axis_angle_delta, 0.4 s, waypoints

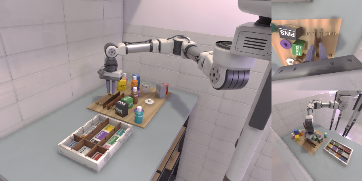R 774 40 103, -1 1 -100, 93 37 0, 16. Base. Camera 140 711 562, 52 -74 -44, -80 -60 6

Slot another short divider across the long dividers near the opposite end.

position: 2.7 -3.7 -3.9; rotation: -0.06 -0.04 -1.00 11.5
base: 0.0 0.0 0.0
